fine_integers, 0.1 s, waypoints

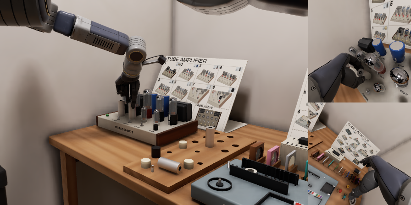R 482 -312 332, 0 0 -100, 100 0 0, 96, tips 15 -12 123, 21 106 124, 4 106 125, -13 107 122, -28 104 102. L 554 425 106, 2 2 -100, -44 -90 -3, 18, tips 15 -28 124, 24 -62 126, 8 -62 126, -10 -43 56, -22 -42 51. Base. Camera -147 -355 342, 71 67 -22, 69 -73 0
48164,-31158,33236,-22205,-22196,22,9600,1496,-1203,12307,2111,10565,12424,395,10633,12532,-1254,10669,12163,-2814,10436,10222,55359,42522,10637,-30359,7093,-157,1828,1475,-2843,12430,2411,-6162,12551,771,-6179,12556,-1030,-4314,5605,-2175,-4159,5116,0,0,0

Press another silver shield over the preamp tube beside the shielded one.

48122,-31295,33183,-22205,-22196,-3,9600,1492,-1200,12307,2112,10562,12425,393,10631,12533,-1256,10666,12164,-2815,10434,10224,55356,42435,10884,-30353,7098,-161,2474,1495,-2456,12432,2347,-6599,12567,832,-6591,12591,-973,-4191,5633,-2121,-4069,5138,21,-48,-4
